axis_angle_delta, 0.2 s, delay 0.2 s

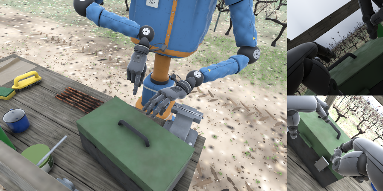R 382 37 230, 8 1 -100, 99 14 8, 0, tips 35 77 95, 29 107 123, 6 40 64, -13 37 60. L 470 170 210, 60 -22 -77, -73 26 -64, 96, tips 17 13 122, 29 -106 123, 6 -107 125, -18 -107 121. Camera 943 337 713, -69 -32 -65, -48 88 7

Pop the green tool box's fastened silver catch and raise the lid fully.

right position: 0.1 0.0 -1.0; rotation: 0.15 -0.73 0.67 0.5; thumb: 0.0 0.0 0.0; index: 0.0 0.5 -0.2; middle: 0.0 0.0 0.0; ring: 0.0 0.0 0.0
left position: 0.5 -0.2 -0.9; rotation: -0.12 -0.91 -0.40 1.6; index: 0.0 0.0 0.0; middle: 0.0 0.0 0.0
